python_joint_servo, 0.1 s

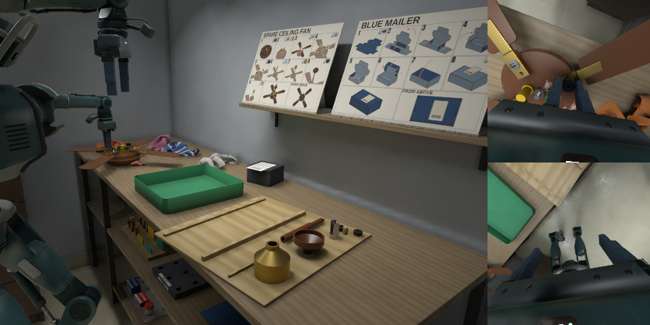R joints 150 20 -120 83 -36 96 -129, 404 -99 423, 0 0 -100, 0 -100 0, 110. L joints 87 115 -95 62 95 -84 -17, 99 770 96, 0 0 -100, -59 81 0, 24. Torso joints 356. Base. Camera 638 -992 477, 8 96 -26, 100 -8 1
right.servo_j([2.618, 0.356, -2.090, 1.454, -0.628, 1.679, -2.258])
right.gripper.move(0.110)
left.servo_j([1.521, 2.009, -1.659, 1.082, 1.655, -1.461, -0.301])
left.gripper.move(0.024)
torso.move(0.356)
base.move(0.000, 0.000, 0.000)

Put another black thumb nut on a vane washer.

right.servo_j([2.617, 0.355, -2.090, 1.452, -0.628, 1.680, -2.259])
left.servo_j([1.523, 2.003, -1.663, 1.070, 1.658, -1.461, -0.822])
left.gripper.move(0.000)
